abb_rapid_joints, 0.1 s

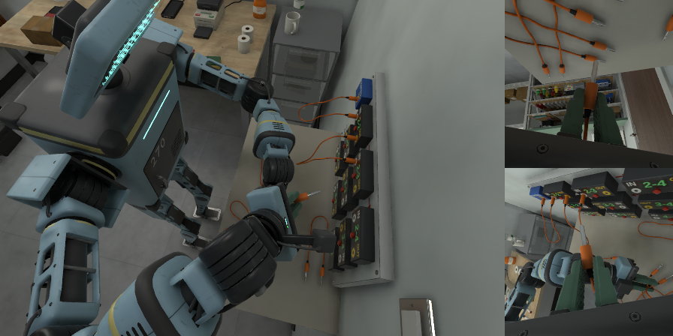R joints 122 55 -83 96 123 -67 25, 492 -188 456, 32 68 -65, 45 -72 -53, 12. L joints 82 2 -78 77 85 -59 137, 449 -185 154, -1 -65 -76, 93 -29 24, 13. Torso joints 511. Base. Camera 449 -366 896, -10 46 -88, 98 22 0
T_ROB_R: MoveAbsJ [122.4,54.8,-83.5,95.5,122.8,-67.0,24.9], vmax, fine, tool0;
T_ROB_R: g_MoveTo 12.1;
T_ROB_L: MoveAbsJ [82.1,2.0,-77.5,77.4,84.7,-58.8,136.9], vmax, fine, tool0;
T_ROB_L: g_MoveTo 12.6;
Set_torso [511.0];
Set_base [0.0,0.0,0.0];

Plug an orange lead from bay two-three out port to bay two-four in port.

T_ROB_R: MoveAbsJ [120.6,56.6,-84.5,98.5,120.6,-62.2,30.0], vmax, fine, tool0;
T_ROB_R: g_MoveTo 0.0;
T_ROB_L: MoveAbsJ [86.0,4.1,-78.4,81.1,82.0,-61.1,134.7], vmax, fine, tool0;
T_ROB_L: g_MoveTo 0.4;
Set_base [-0.2,0.0,0.0];
